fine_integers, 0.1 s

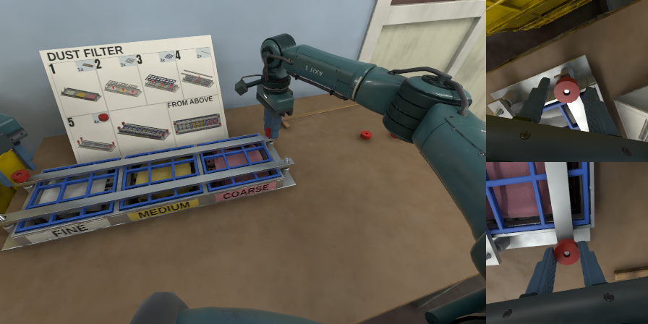R 603 -259 74, 0 0 -100, 100 10 0, 30. L 617 351 74, 0 0 -100, 79 -61 0, 45. Base. Head -17 43. Camera 109 -24 456, 70 -22 -68, -29 -96 0
60320,-25908,7354,21110,23261,-92,2967,61673,35131,7406,28179,13843,-70,4473,0,0,0,-2994,7493

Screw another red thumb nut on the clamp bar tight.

60320,-25912,7352,21087,23283,-102,1489,61678,35121,7414,27878,14436,-68,4473,-2,-20,0,-2994,7493
